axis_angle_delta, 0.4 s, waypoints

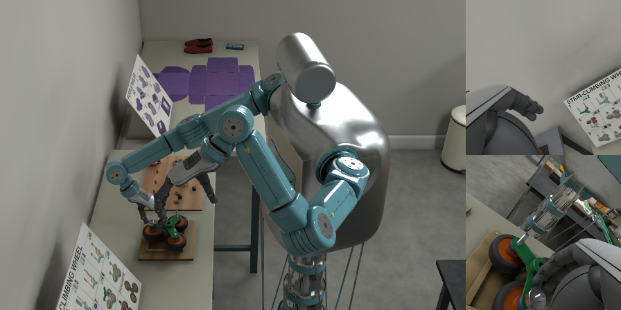R 472 -220 81, 0 0 -100, -85 52 0, 29, tips 15 25 124, 24 69 125, 6 69 125. L 464 328 593, 0 0 -100, -100 0 0, 96, tips 15 12 123, 21 -106 124, 4 -106 125. Base. Camera 668 1327 1437, -24 -78 -58, -96 29 0

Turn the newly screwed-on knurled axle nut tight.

right position: 0.0 -0.1 0.0; rotation: 0.07 -0.01 -1.00 0.6; gripper: 2.0; thumb: 0.0 0.5 0.0; index: -0.1 -0.5 0.0; middle: 0.0 -0.5 0.0
left position: 0.0 0.0 0.0
base: 0.0 0.0 0.0
